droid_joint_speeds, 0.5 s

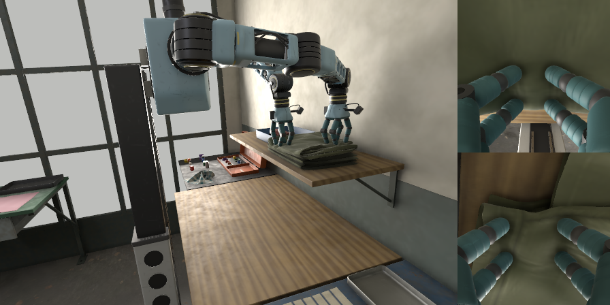R joints 84 0 -103 39 -83 78 22, 590 -41 373, -1 0 -100, -96 -29 1, 43, tips 19 -30 132, 19 29 131, -19 29 131, -19 -30 131. L joints 108 16 -125 104 -79 58 -10, 409 40 374, 1 0 -100, 0 -100 0, 21, tips 19 18 131, 19 -19 131, -19 -18 131, -19 19 131. Torso joints 939. Base. Camera -21 -797 589, 24 94 -25, 96 -27 -8

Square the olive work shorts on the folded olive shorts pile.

[0.00, -0.01, 0.00, -0.01, 0.00, 0.00, -0.01, 0.57, -0.001, -0.001, 0.000, 0.000, 0.002, 0.000, 0.000, 0.005, 0.000, 0.000, -0.002, 0.001, 0.00, 0.00, 0.00, -0.01, 0.00, 0.00, -0.01, 0.76, 0.000, 0.005, 0.002, 0.000, -0.002, 0.000, 0.000, -0.002, 0.000, 0.000, 0.000, 0.000, 0.000, 0.000, 0.000, 0.000]
